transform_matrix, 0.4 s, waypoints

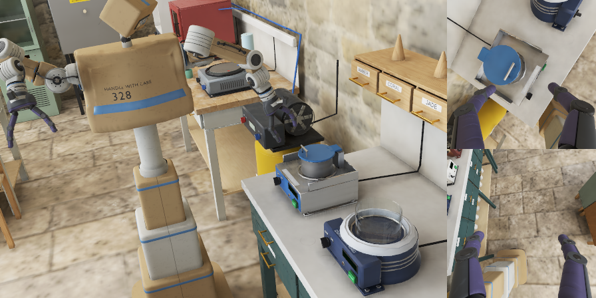R 344 -373 495, 56 10 -82, -8 -98 -17, 126, tips 0 -74 146, 0 74 147. L 338 502 303, 19 33 -92, 53 -83 -19, 92, tips 0 55 146, 0 -54 147. Camera 1836 -64 1047, -88 18 -44, 26 96 -12
right matrix: 0.823 -0.085 0.562 0.344 -0.167 -0.981 0.097 -0.373 0.543 -0.174 -0.821 0.495; gripper: 0.126; thumb: 0.000 -0.074 0.146; index: 0.000 0.074 0.147
left matrix: 0.825 0.530 0.194 0.338 0.452 -0.827 0.335 0.502 0.338 -0.189 -0.922 0.303; gripper: 0.092; thumb: 0.000 0.055 0.146; index: 0.000 -0.054 0.147

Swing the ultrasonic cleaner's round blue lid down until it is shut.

done
